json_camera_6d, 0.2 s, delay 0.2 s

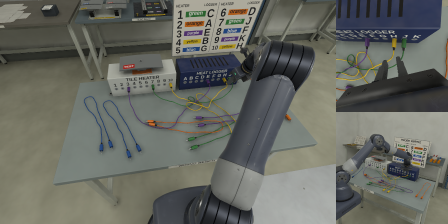R 329 -158 851, -20 31 93, 88 -35 31, 25. Base. Head -9 50. Camera 648, 1 -64 -77
{"arm": {"position": [0.329, -0.158, 0.851], "rotation": [-0.421, -0.885, 0.199, 0.884, -0.352, 0.306], "gripper": 0.025}, "base": [0.000, 0.000, 0.000], "head": [-0.151, 0.879]}

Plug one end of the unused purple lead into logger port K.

{"arm": {"position": [0.263, -0.096, 0.799], "rotation": [-0.770, -0.638, 0.019, 0.542, -0.639, 0.546], "gripper": 0.025}, "base": [0.000, 0.000, 0.000], "head": [-0.151, 0.879]}
